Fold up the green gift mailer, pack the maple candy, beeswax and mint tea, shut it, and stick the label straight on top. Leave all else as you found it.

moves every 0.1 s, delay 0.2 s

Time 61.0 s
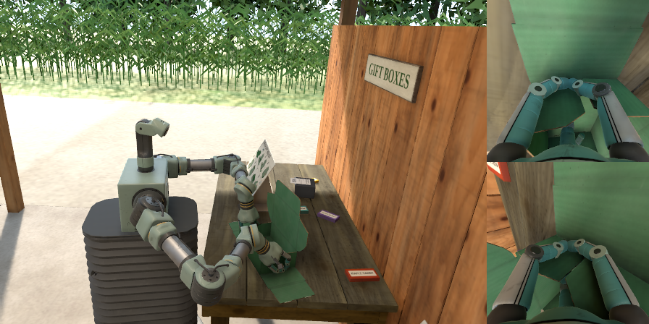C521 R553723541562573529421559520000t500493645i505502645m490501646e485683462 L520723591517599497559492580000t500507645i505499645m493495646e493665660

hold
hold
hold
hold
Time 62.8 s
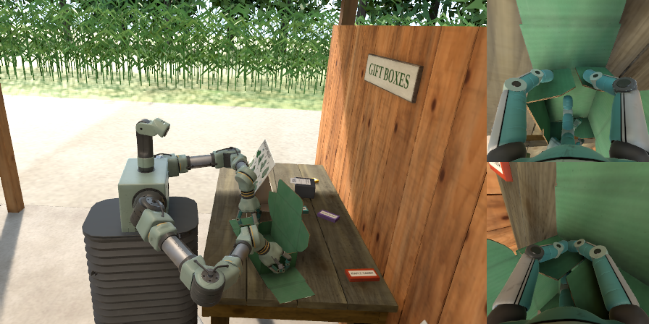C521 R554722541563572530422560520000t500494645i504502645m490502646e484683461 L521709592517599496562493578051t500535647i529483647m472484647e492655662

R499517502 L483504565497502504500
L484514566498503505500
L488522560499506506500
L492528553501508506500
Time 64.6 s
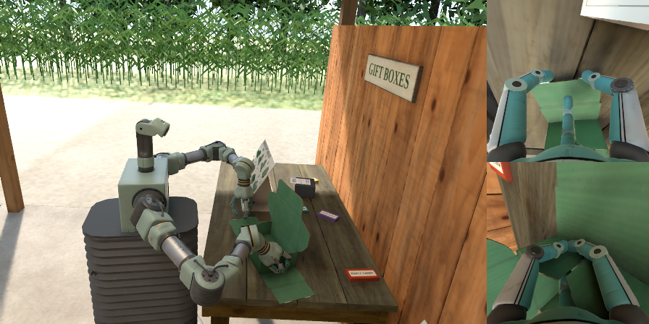C521 R554722541563572530422560519000t500494645i504502645m490502646e484683461 L511717632503600492572503569050t500533647i529483647m472484646e473661696

hold
R499516501505500494500 L501506498
R500516502 L502512497500500501500
R500515502505500493500 L503518496
R500515502506500492500 L504519496
L504514494499500501500
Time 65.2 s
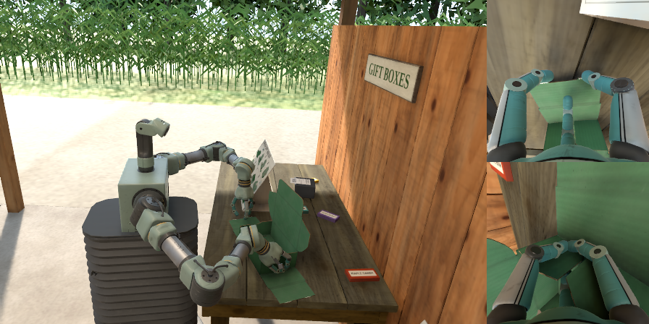C521 R554722541563572530422560519000t500494645i504503645m490502646e484683461 L512719632503600492572504569050t500533647i529483647m472484646e473662695

L504508491
L504503489
L504501487i498500500
L504497489499501497500
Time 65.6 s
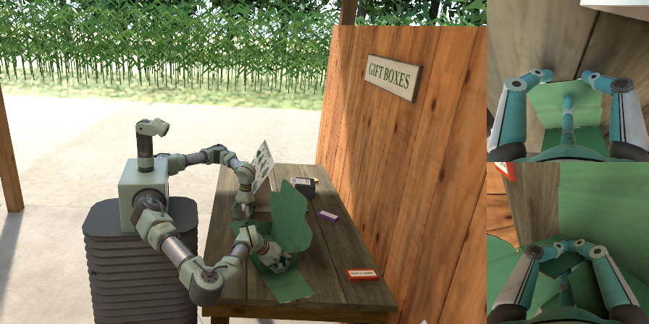C521 R554722541565570530424562520000t500494645i505502645m490502646e484684461 L513723630502600491572505569050t500533647i530484647m472484646e475664694

R500517502 L503492489497502493500
L501485490493501486500t500497499i498501499m501500500
L499479490490500479500t500491498i494503499m505503499
L498476489486498473500t500485497i490506497m510506497
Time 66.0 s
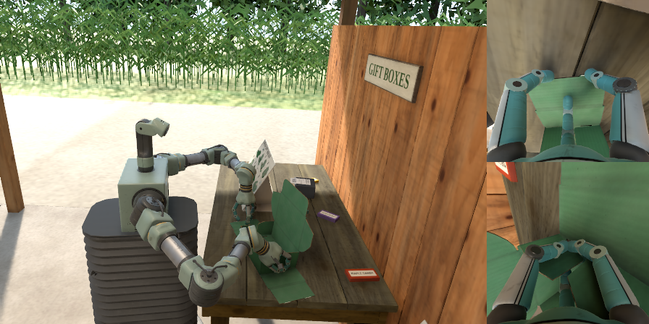C521 R554722541565570530424562520000t500494645i504503645m489502646e483684461 L514722629505599491571503570054t500541648i528484647m472484646e474665694

L499475486483497470500t500479494i485507494m515509494
L500475483480498472500t500479494i486506494m513507494
R499517502 L501475481479500476500t500484496i491503497m506503498
L503476480480502483500t500491499i498499501m499499502
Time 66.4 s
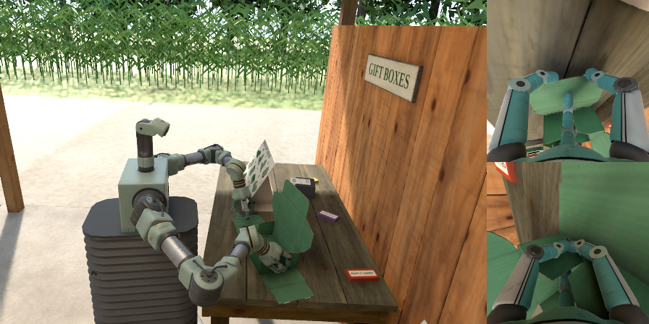C521 R554722541565570530424562520000t500494645i504503645m489502647e483684461 L514717628528594482568493573039t500537647i522490644m481489643e468667701

L505477479482505489500t500495500i501497503m496497504
L508477477484506497500t500497500i503497503m496497503
L510476474486506503500t500502500i508495502m491495502
L512473470488505508500t500506501i512493502m488493502
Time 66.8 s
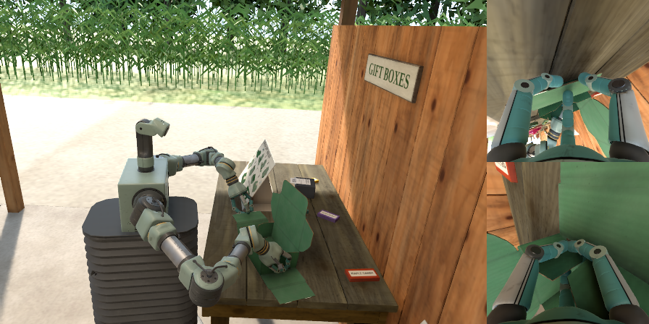C521 R554722541565570530424562520000t500494645i504503645m489502647e484684461 L516709622549580464566493574026t500527645i516491643m485491643e461674706

L513472467491504511500t500507501m490494502
L513472464495502512500t500505501
L512473461498501512500i502499501
L511476458502500510500
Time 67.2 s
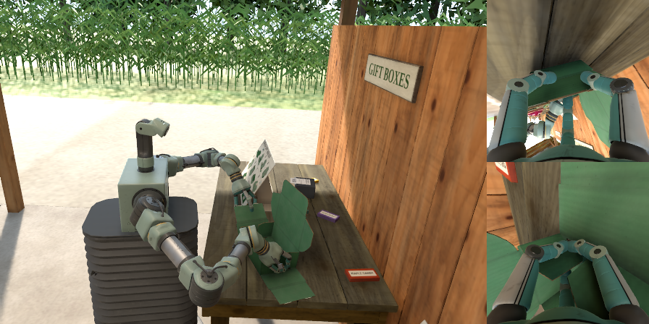C521 R554722541565570530424562520000t500494645i504503645m489502646e484684461 L519700612541576450570508570048t500533646i527484646m473484646e467673701

L510480455504499508500
L510485452506499506500t500499500
L510490451506499504500
L510497451505499502500t500498500
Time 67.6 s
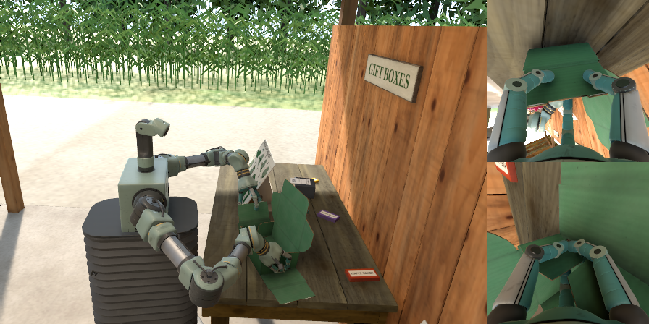C521 R554721541565570530424562520000t500494645i504503645m489502646e483684461 L523693600532581451569515571051t500536647i529483647m472483646e480665688

L510503452505499501500t500498500
L509509453504499501500i499498500
L508510458503499501500i498496500
L502498481503499501500
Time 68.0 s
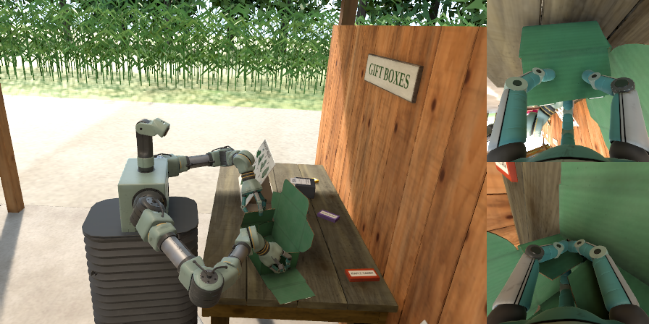C521 R554721541565570531424562520000t500494645i504503645m489502646e483684461 L526692587530584455568514572050t500534647i530486647m472483646e487661676

L495483509504499501500i498496500
L486473539505499501500
L480474558505499502500
L475483570504499502500i501499501
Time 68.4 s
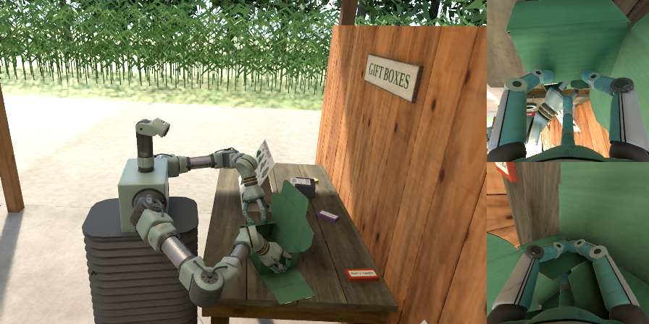C521 R554722541565570530424562520000t500494645i504503645m489502646e484684461 L527691580529587460567511573049t500533647i527483646m471483646e490656669

L474492574503500502500i502500501
L474505573
L476516570500500500500i501501500
L477526566498500499500i500501500
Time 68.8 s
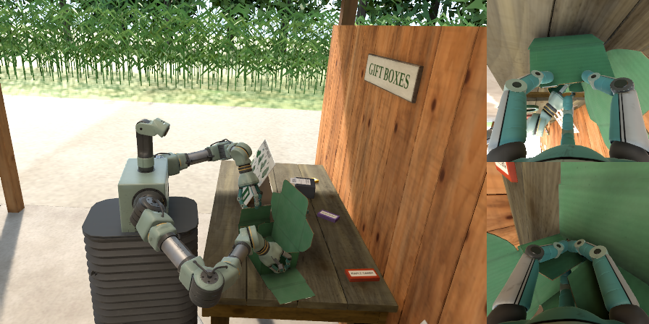C521 R554722541565570530424562520000t500494645i504503645m489502646e484684461 L519685601528589464566510574050t500533647i528482647m471483646e479654688

L479529560497500499500e447526557
Re492511497 L485523542497501499500
L491513523
hold
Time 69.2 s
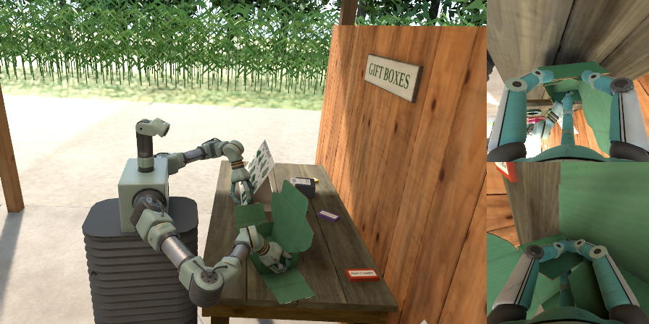C521 R554722541565570530424562520000t500494645i504503645m489502646e484684461 L511693621529588462566510574050t500533647i529483647m471483646e463662705

hold
hold
hold
L498510502498500500500
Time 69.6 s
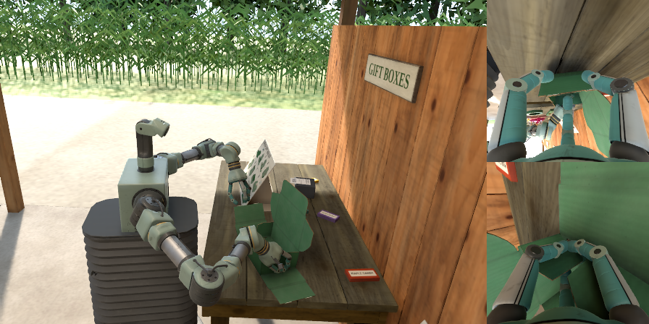C521 R554722541565570530424562520000t500494645i504503645m489502646e484683461 L509695625529587460567511573050t500533647i529483647m471483646e460662707

L497521504495500499500
L498529500494500498500
L501528493495500498500
L506518481
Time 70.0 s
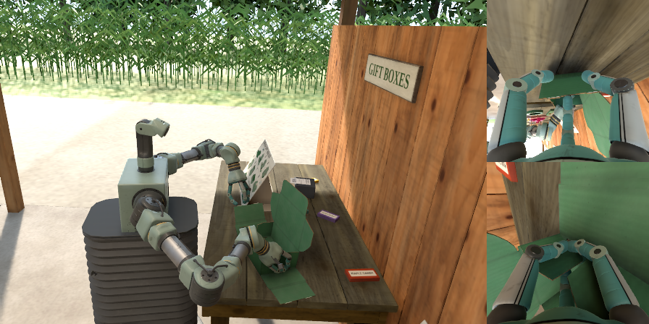C521 R554722541565570530424562520000t500494645i504503645m489502646e484683461 L509699626529586458567513573050t500533647i529483647m471483646e457667709

L509507472
L512499467
L512495465
L512494465
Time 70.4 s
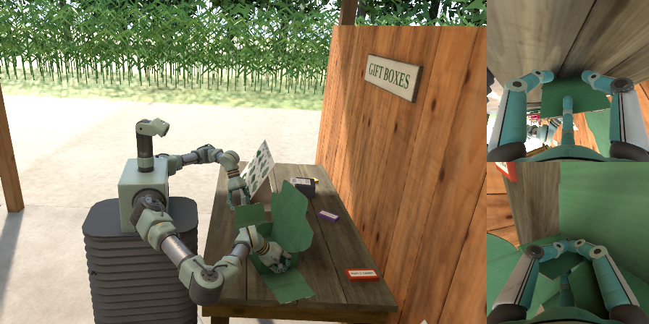C521 R554722541565570530424562520000t500494645i504503645m489502646e484683461 L510704621531584455567514572050t500533647i529483647m472483646e462671706

L512494465
L512496465
L513499465501500500500
L513502465
